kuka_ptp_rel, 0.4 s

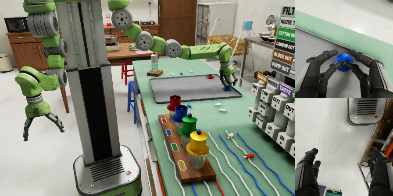R joints 18 -36 60 92 68 -157 -40, 358 -286 61, 0 0 -100, 0 100 0, 126, tips 18 -74 147, 18 74 147, -18 74 147, -18 -74 147. L joints 71 42 18 32 147 87 -92, 269 834 42, -2 34 -94, 100 5 0, 30, tips 19 23 147, 18 -23 147, -18 -12 149, -18 14 149. Torso joints 698. Base. Camera 1279 -163 579, -84 34 -42, 39 92 -4

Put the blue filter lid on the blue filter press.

R: PTP_REL {A1 0.14, A2 0.05, A3 -0.07, A4 0.01, A5 0.03, A6 0.01, A7 -0.13}
L: PTP_REL {A1 -0.48, A2 -3.59, A3 6.04, A4 2.86, A5 -2.62, A6 7.00, A7 -3.54}
L: GRIP(30.5)
